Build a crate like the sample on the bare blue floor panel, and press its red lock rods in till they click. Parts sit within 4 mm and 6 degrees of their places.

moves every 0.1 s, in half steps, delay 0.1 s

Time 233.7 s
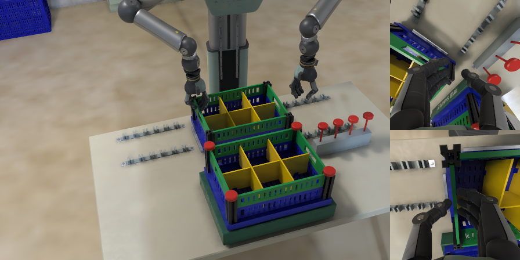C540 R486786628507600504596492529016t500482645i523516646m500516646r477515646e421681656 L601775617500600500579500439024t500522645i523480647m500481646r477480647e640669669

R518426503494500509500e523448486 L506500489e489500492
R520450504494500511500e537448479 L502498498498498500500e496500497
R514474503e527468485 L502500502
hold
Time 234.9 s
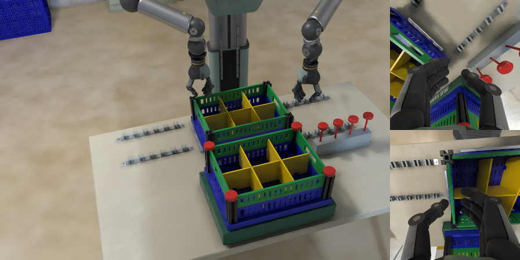C540 R490772629501600501596499528023t500478645i523520647m500520647r477519647e429672656 L602775613501600500583500444024t500522645i523480647m500480646r477480647e643668667

B502549476
B502556473
B502561471
B503560470
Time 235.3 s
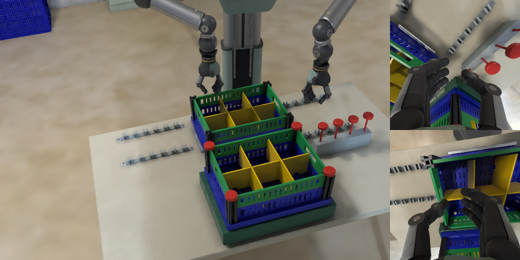C540 R502772633500600500598500521023t500478645i523520647m500520647r477519647e442671663 L614775610500600500579500439024t500522645i523480646m500481646r477480647e655668662

B503557471
B502551474
B502542479
R495500503 B501532484
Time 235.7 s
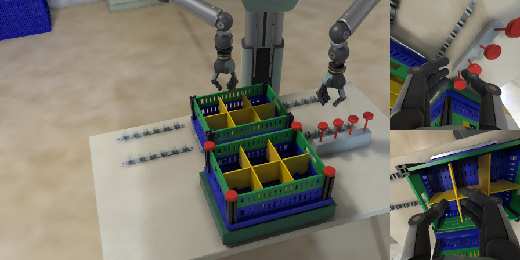C540 R519772638499600501599500512023t500478645i523520647m500520647r477519647e462671674 L628775604500600500573500431024t500522645i523480647m500480646r477480647e675668651

B501519491
B500507497
hold
hold
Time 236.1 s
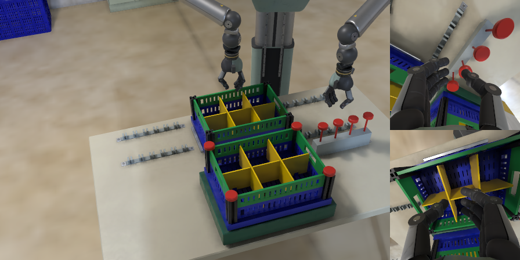C540 R524772638499600500600500510023t500478645i523520647m500520647r477519647e466672676 L632775602500600500571500430024t500522645i523480646m500480646r477480647e678668649

hold
hold
hold
hold
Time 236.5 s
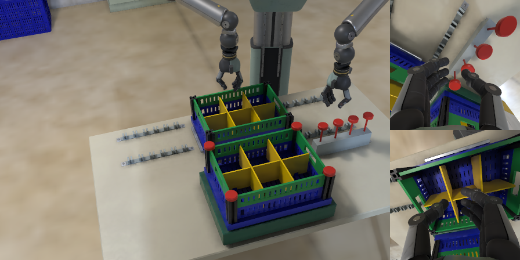C540 R522772639500600500600500510023t500478645i523520647m500520647r477519647e466672675 L630775603500600500571500430024t500522645i523480647m500480646r477480647e678668649

hold
hold
hold
Lt500504502i500493502m500495502r500493502
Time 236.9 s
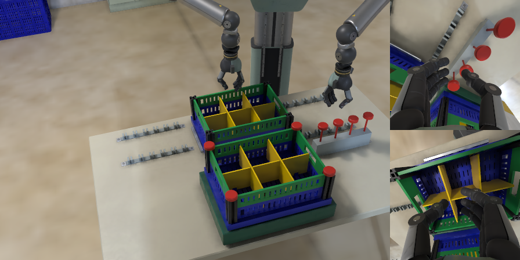C540 R523772639500600500600500510023t500478645i523520647m500520647r477519647e466672675 L631775603500600500571500430024t500522645i523480647m500480646r477480647e678668649

Lt500519505i500470504m500480504r500470504
Lt500536505i500442497m500462504r500442497
Lt500544500i500436488m500454499r500436488
Lt500538496i500451483m500464496r500451483
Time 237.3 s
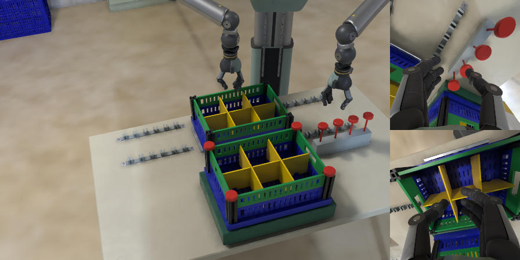C540 R523772639500600500600500510023t500478645i523520647m500520647r477519647e466672675 L631775603500600500571500430057t500536650i523452651m500462651r477453651e678668649

Lt500525494r500476487
Li500487491r500487491
Li500490492r500490492
hold
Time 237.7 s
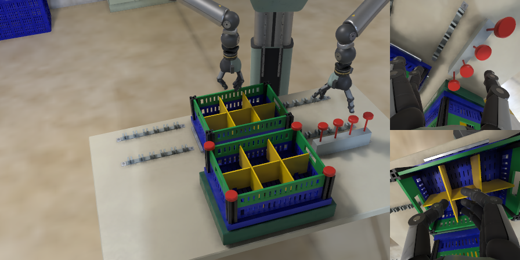C540 R523772639500600500600500510023t500478645i523520647m500520647r477519647e466672675 L631775603500600500571500430126t500572646i523404635m500427647r477405635e678668649

L502502492t500498499m500503499
L500508478t500494500m500507500
L498516467500498500500t500490500m500510500
L497524465t500489500m500510500
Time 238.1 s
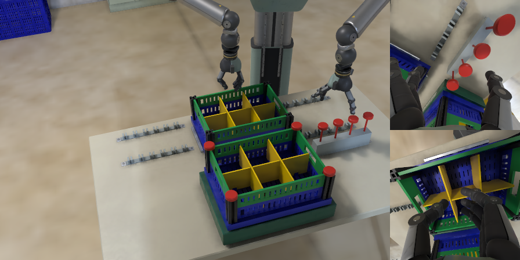C540 R523772639500600500600500510023t500478645i523520647m500520647r477519647e466672675 L631776599500600500571500430120t500570645i523397629m500432647r477400631e675670647

L497528473t500491499m500510499
L499526485t500493499m500510499
L501516496t500494500m500510500
L502504500t500494500m500511500
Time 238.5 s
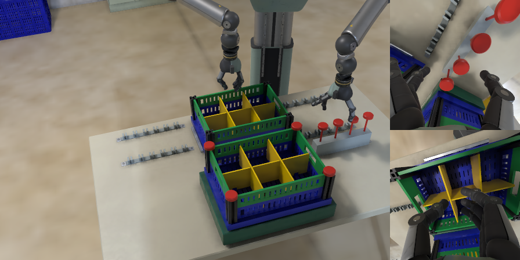C540 R523772638500600501600500510023t500478645i523520647m500520647r477519647e466672675 L630782594500600501572500430099t500560645i523397629m500444647r477400631e671674646

Lt500493500m500511500
Lt500492500m500512500
Lt500491500m500505500
Lt500491500m500505500
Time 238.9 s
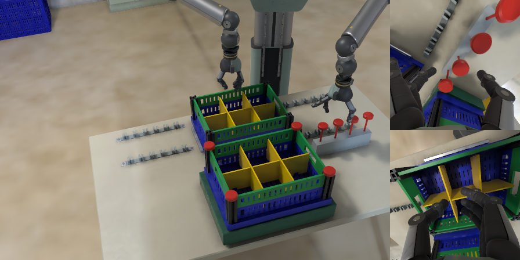C540 R523772639500600500600500510023t500478645i523520647m500520647r477519647e466672675 L631783594500600500572500430080t500554645i523397629m500456647r477400631e671674645

Lt500491500m500504500
Lt500491500
Lt500503500m500502500
Lt500494500i500503502m500515498r500499499
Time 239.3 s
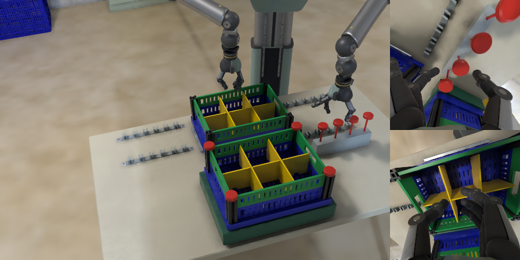C540 R523772639500600500600500510023t500478645i523520647m500520647r477519647e466672675 L630783594500600500572500430065t500544645i523397629m500462647r477400631e671674645

Lt500499500i500500501m500501500r500497498
Lt500496499
Li500498499m500497500
L503500496t500497500m500497500
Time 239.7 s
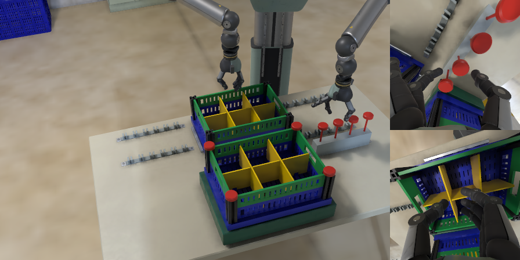C540 R523772639500600500600500510023t500478645i523520647m500520647r477519647e466672675 L630783594500600500572500430058t500542645i523399630m500466646r477399631e671674645

L507502483
L510502482
hold
hold
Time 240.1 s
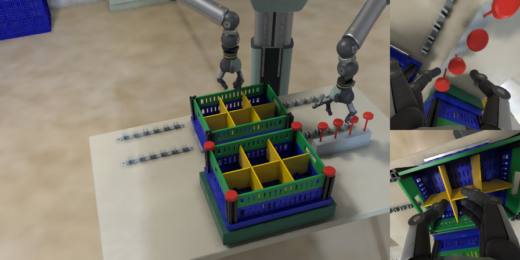C540 R523772639500600500600500510023t500478645i523520647m500520647r477519647e466672675 L632783591500600500572500430058t500539645i523397629m500464646r477398629e669675645

hold
hold
hold
L500514502t500498500m500502500
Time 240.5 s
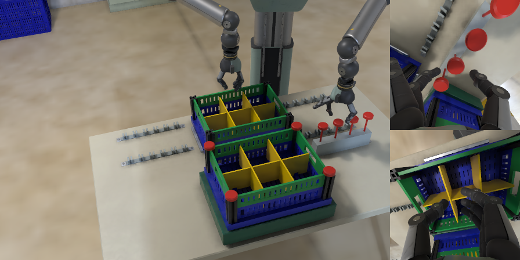C540 R523772639500600500600500510023t500478645i523520647m500520647r477519647e466672675 L632783590500600500572500430058t500539645i523397629m500464646r477397629e670675645

L500530500t500495500m500505500
L502536502t500491500m500508500
L502530502t500489500m500511500
L502516502t500498500m500501500
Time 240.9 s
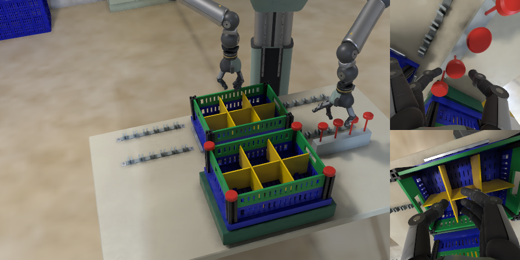C540 R523772638500600500600500510023t500478645i523520647m500520647r477519647e466672675 L632790590500600500572500430047t500534645i523397629m500469646r477397629e668680644

L502504502t500488497i500502501m500517496r500503502
Lt500474491i500504503m500537484r500506505
Lt500461482i500506505m500552468r500506505
Lt500461480i500506505m500552465r500506505
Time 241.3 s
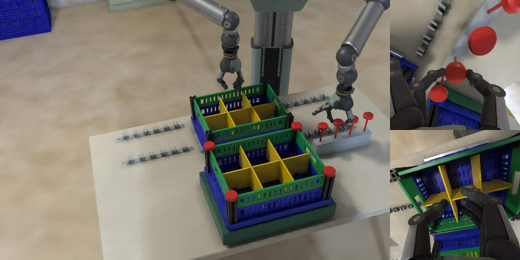C540 R523772639500600500600500510023t500478645i523520647m500520647r477519647e466672675 L632791590500600500572500430035t500528645i523400631m500476646r477400631e668680644

Lt500460479i500506505m500553464r500506505
Lt500461480i500506505r500507505
Li500507504r500507504
L502494502i500507504r500507504
